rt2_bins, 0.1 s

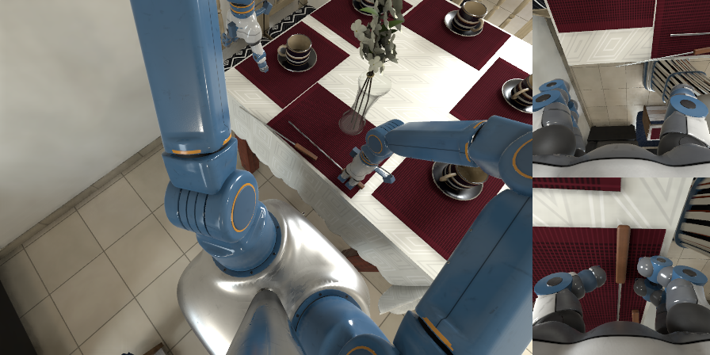R 424 59 45, 0 0 -100, -100 2 0, 33, tips 0 -29 108, 15 27 109, -15 27 109. L 380 509 241, 0 0 -100, 0 -100 0, 115, tips 0 72 116, 15 -71 117, -15 -71 117. Camera 19 41 755, 25 26 -93, 73 -68 0

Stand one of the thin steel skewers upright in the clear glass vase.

0 128 128 122 128 128 128 201 128 129 128 128 127 128 128 127 128 128 128 128 128 128 128 0 128 128 128 128 128 128 128 128 128
